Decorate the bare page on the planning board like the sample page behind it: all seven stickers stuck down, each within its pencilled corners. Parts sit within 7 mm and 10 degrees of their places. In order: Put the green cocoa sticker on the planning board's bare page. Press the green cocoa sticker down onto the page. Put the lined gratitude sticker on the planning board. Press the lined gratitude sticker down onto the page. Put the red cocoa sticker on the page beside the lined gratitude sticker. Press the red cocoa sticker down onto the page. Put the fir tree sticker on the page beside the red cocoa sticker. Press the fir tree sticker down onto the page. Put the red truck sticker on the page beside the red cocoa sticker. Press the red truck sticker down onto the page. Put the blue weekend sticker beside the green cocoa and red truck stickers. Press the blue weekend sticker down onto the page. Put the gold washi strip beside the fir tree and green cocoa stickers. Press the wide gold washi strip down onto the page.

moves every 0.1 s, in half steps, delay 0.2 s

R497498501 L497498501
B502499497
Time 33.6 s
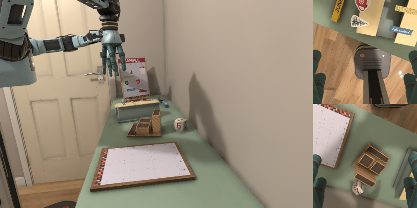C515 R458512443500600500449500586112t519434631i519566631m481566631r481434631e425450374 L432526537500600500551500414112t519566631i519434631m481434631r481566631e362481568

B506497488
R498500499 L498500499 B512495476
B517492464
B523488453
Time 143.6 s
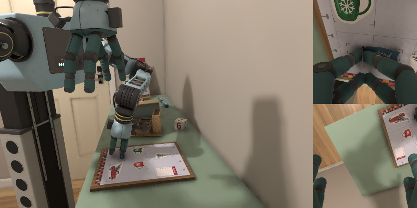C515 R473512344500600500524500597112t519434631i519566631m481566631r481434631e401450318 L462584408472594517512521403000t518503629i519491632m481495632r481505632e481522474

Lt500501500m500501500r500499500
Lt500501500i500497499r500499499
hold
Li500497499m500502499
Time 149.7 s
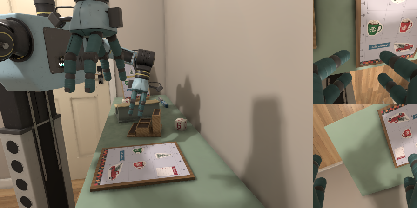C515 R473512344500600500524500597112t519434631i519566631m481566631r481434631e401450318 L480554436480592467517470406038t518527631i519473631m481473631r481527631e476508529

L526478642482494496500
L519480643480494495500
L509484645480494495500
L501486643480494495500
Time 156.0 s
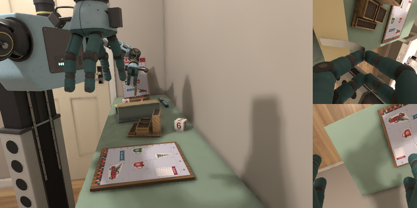C515 R473512344500600500524500597112t519434631i519566631m481566631r481434631e401450318 L468537516496570429523431431000t518505630i519494631m481495630r481506630e403465551

L571472372510506503500
L567480368510506503500
L564488364510504503500
L559494362510504503500
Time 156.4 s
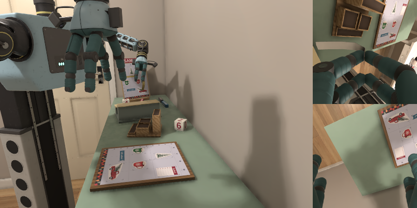C515 R473512344500600500524500597112t519434631i519566631m481566631r481434631e401450318 L480531497492575434521436426000t518505630i519494631m481495630r481506630e418468555

L553502359511504501500
L546508356511504501500
L540514355511504501500
L535518355513504502500e655648424
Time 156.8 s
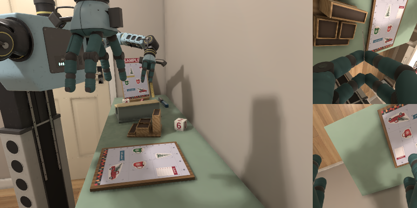C515 R473512344500600500524500597112t519434631i519566631m481566631r481434631e401450318 L490531475488579440520443421000t518505630i519494631m481495630r481506630e441482556

L529524354513504502500e646628397
L523530353513506500500e634596381
L516536352513506500500e617574370
L508540355513506500500
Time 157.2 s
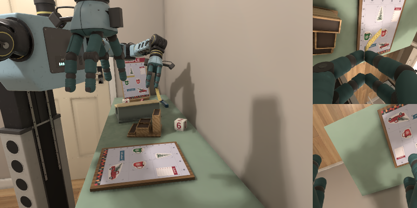C515 R473512345500600500524500597112t519434631i519566631m481566631r481434631e401450318 L496535452484583446519449416000t518505630i519494631m481495630r481506630e466504542

L501544356513506500500
L495550360513506500500
L488554361512506499500
L484560363512504499500
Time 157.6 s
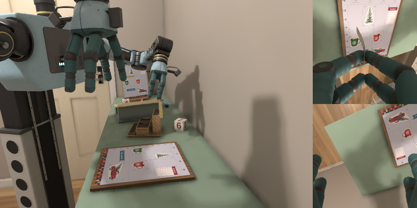C515 R473512344500600500524500597112t519434631i519566631m481566631r481434631e401450318 L498542429481586453516456412000t518505630i519494631m481495630r481506630e481512520

L477566369509504500500
L470572374509504500500
L466574392507504499500
L465574421507502499500
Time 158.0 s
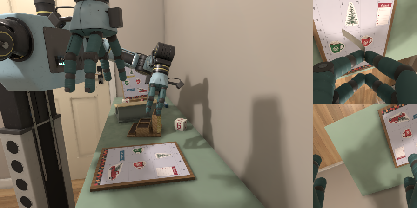C515 R473512344500600500524500597112t519434631i519566631m481566631r481434631e401450318 L496552407479589460513462408000t518505630i519494631m481495630r481506630e486516498

L470564461505502498500
L477546506
L484530541503500499500
L489522559506500501500
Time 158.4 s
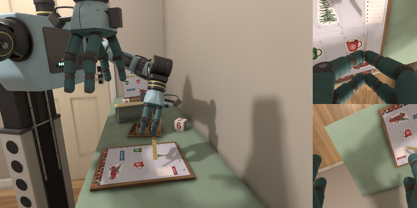C515 R473512344500600500524500597112t519434631i519566631m481566631r481434631e401450318 L491564394478591464512466407000t518505630i519494631m481495630r481506630e485520489

L490522562513500502500
L490524557517500502500
L491530551523500502500
L492538547528500502500
